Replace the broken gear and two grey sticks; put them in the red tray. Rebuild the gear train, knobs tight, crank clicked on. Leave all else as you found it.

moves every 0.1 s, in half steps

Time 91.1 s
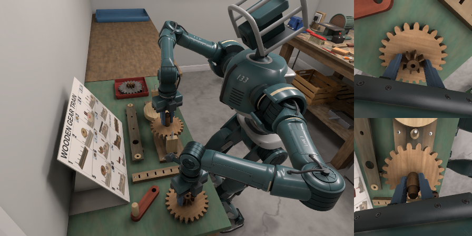C539 R497648419500600500586500551024e496581494 L517669349500600501582500557048e587607321

hold
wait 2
R500474500
R500446500e514470503 L500496500
R499422502 L500472506
R498416506 L496444518
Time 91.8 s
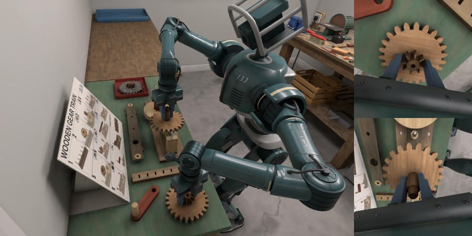C539 R496639419500600500586500551024e498577495 L517667349500600501582500557048e587607321

R494430523 L487422542e474468508
R488450545 L481410565500502500500
R481476576 L477404581
R475494599 L476406585500502500500
R471504615e501506609 L474410589
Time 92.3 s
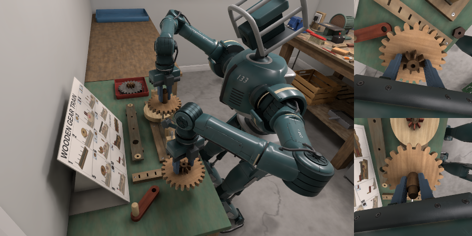C539 R492628434500600500586500551024e499573510 L512644365500600500583500556048e575597325

R470506617e509510610 L474420595500502500500
R470504617e514516607 L473436605e427446548
R470504617e518522602 L470456612502504501500e424450557
R470504617e525526601 L467478620e421460565
R470506617502502501500e531530596 L466494624502504501500e418472573
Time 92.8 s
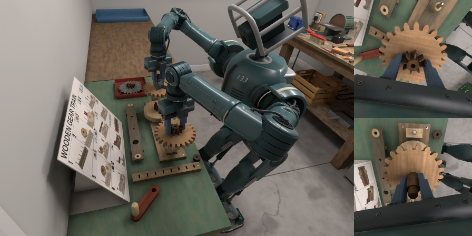C539 R484629465500600499586500551024e502578538 L505629393500600500584500554048e555584338

R469506616e536532589 L468504624e420478580
R469504614e538534582 L466504622500502500500e424482585
R472504613e541536574 L468504623e431486592
R474504608e541534564 L469506621502504501500e437490596
R478504585e534528548 L470510612
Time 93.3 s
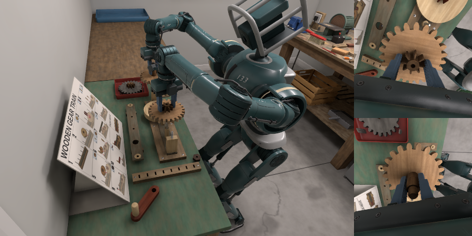C539 R476630495500600500586500551024e513587560 L496630425500600500585500552048e536579362

R485502558e523518530 L473516599
R492500529 L482528566499502502500
L491534531
L497524508
L500510500502500501500
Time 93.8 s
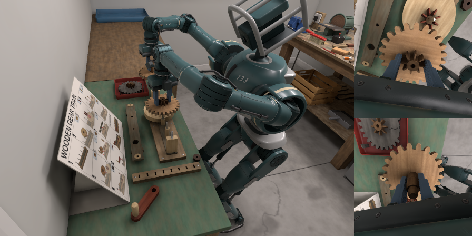C539 R473631503500600500586500551024e516590564 L491637440500600499586500551048e528581375

L500500500
hold
L500500500
L500510500
L502522501499502497500
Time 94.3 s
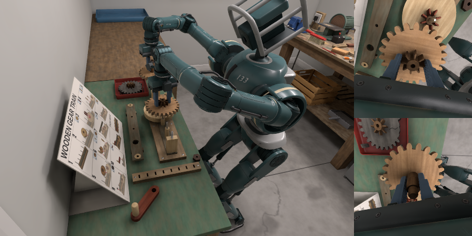C539 R473631503500600500586500551024e516590564 L491638440499600500586500551048e528582375

L502528501
L500530500
L500536500
L500540500
L500536500
